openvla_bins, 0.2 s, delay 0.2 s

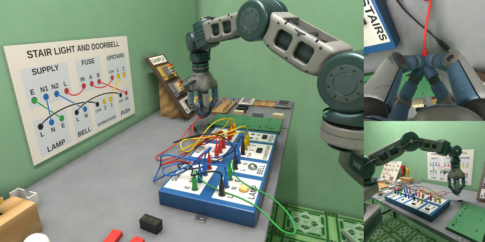R 85 -36 1022, 11 90 42, -16 -40 90, 0, tips 0 -11 159, 14 0 159, 0 8 157, -10 0 158. Base. Camera 396, -5 -94 -33

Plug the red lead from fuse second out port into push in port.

147 113 113 110 131 145 1 128 129 127 127 128 127 128 127 127 129 128 127 128 128 128
